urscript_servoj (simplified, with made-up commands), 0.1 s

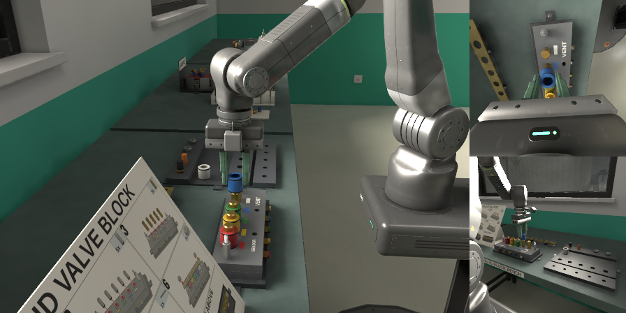R joints -27 30 94 0 56 -62, 487 147 942, 0 0 -100, -100 1 0, 31. Torso joints 432. Base. Camera 413 902 1316, 9 -91 -40, -100 -9 -1
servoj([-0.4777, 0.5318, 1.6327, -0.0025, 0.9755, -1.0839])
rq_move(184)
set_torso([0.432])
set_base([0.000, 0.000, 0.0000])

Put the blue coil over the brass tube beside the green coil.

servoj([-0.4783, 0.5361, 1.6354, -0.0026, 0.9685, -1.0833])
rq_move(255)
set_base([0.000, 0.000, 0.0001])
